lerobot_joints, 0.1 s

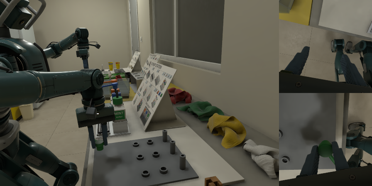R joints 93 88 -102 134 -97 83 -44, 301 -336 87, 1 -1 -100, -100 -1 -1, 27. L joints 104 70 -79 124 -73 107 -134, 344 286 252, 1 0 -100, -18 -98 0, 65. Torso joints 319. Base. Camera 241 -903 392, 33 91 -26, 93 -36 -5
{"right_j1.pos": 92.8, "right_j2.pos": 88.0, "right_j3.pos": -102.1, "right_j4.pos": 134.4, "right_j5.pos": -97.3, "right_j6.pos": 83.1, "right_j7.pos": -43.7, "right_grip.pos": 25, "left_j1.pos": 103.7, "left_j2.pos": 70.2, "left_j3.pos": -79.2, "left_j4.pos": 123.6, "left_j5.pos": -72.6, "left_j6.pos": 106.6, "left_j7.pos": -133.7, "left_grip.pos": 59, "t1.pos": 319.5, "forward.pos": 0.0, "left.pos": 0.0, "turn_left.pos": 0.0}

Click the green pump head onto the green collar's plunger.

{"right_j1.pos": 102.2, "right_j2.pos": 80.0, "right_j3.pos": -102.2, "right_j4.pos": 133.5, "right_j5.pos": -89.5, "right_j6.pos": 88.4, "right_j7.pos": -48.5, "right_grip.pos": 15, "left_j1.pos": 103.6, "left_j2.pos": 70.3, "left_j3.pos": -79.2, "left_j4.pos": 123.6, "left_j5.pos": -72.7, "left_j6.pos": 106.5, "left_j7.pos": -133.8, "left_grip.pos": 59, "t1.pos": 320.0, "forward.pos": 0.0, "left.pos": 0.0, "turn_left.pos": 0.0}
